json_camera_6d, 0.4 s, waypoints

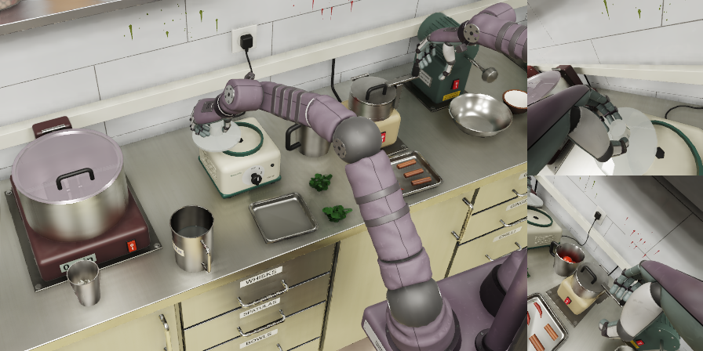R 470 -294 1853, -9 66 75, -68 -59 44, 49, tips 15 10 140, 21 74 141, 4 74 141, -12 74 136, -27 77 121. L -129 -134 1826, 9 45 89, 94 25 -22, 29, tips 15 -21 139, 21 -64 141, 4 -65 141, -12 -58 136, -27 -62 120. Camera 1399, 3 -72 -70
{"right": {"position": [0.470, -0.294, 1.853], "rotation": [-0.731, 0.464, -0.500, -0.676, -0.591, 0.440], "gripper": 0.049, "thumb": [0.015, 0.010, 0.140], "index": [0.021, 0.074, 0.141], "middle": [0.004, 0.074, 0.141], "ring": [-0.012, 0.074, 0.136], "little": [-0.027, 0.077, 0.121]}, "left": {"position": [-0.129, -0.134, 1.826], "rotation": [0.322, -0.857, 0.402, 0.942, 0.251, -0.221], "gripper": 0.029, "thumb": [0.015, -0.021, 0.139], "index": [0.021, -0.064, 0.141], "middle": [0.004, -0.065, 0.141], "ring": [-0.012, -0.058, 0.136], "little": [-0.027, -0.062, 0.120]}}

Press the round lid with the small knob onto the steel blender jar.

{"right": {"position": [0.479, -0.295, 1.851], "rotation": [-0.731, 0.465, -0.499, -0.677, -0.586, 0.446], "gripper": 0.049, "thumb": [0.015, 0.010, 0.140], "index": [0.021, 0.075, 0.141], "middle": [0.004, 0.074, 0.141], "ring": [-0.012, 0.074, 0.136], "little": [-0.027, 0.077, 0.121]}, "left": {"position": [-0.125, -0.135, 1.828], "rotation": [0.318, -0.858, 0.404, 0.944, 0.247, -0.219], "gripper": 0.015, "thumb": [0.016, -0.038, 0.135], "index": [0.020, -0.053, 0.137], "middle": [0.005, -0.058, 0.138], "ring": [-0.012, -0.058, 0.136], "little": [-0.027, -0.063, 0.120]}}
